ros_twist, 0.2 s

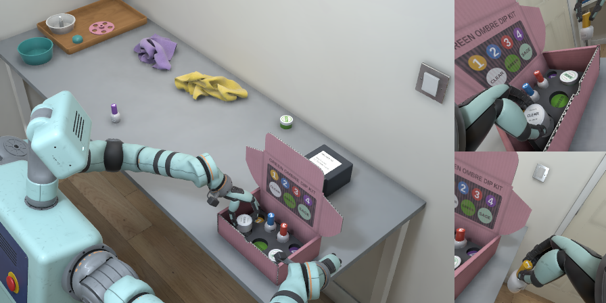R 556 -408 879, 24 34 -91, 97 -18 18, 12, tips 12 25 105, 18 50 106, 3 49 105. L 562 -128 820, -10 -23 -97, -92 39 0, 36, tips 13 -14 104, 18 -62 105, 4 -63 105. Base. Camera -209 -943 2070, 49 56 -67, 75 -66 0

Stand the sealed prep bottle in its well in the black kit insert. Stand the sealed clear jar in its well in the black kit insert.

right_twist: {linear: {x: 0.000, y: 0.000, z: 0.000}, angular: {x: 0.00, y: 0.00, z: 0.00}}
right_gripper: {position: 0.000}
right_thumb: {thumb_x: 0.000, thumb_y: 0.000, thumb_z: 0.000}
right_index: {index_x: 0.000, index_y: 0.000, index_z: 0.000}
right_middle: {middle_x: 0.000, middle_y: 0.000, middle_z: 0.000}
left_twist: {linear: {x: -0.004, y: -0.004, z: -0.027}, angular: {x: 0.05, y: -0.01, z: -0.02}}
left_gripper: {position: 0.021}
left_thumb: {thumb_x: 0.000, thumb_y: 0.000, thumb_z: 0.000}
left_index: {index_x: 0.000, index_y: 0.000, index_z: 0.000}
left_middle: {middle_x: 0.000, middle_y: 0.000, middle_z: 0.000}
cmd_vel: {linear: {x: 0.000, y: 0.000}, angular: {z: 0.00}}
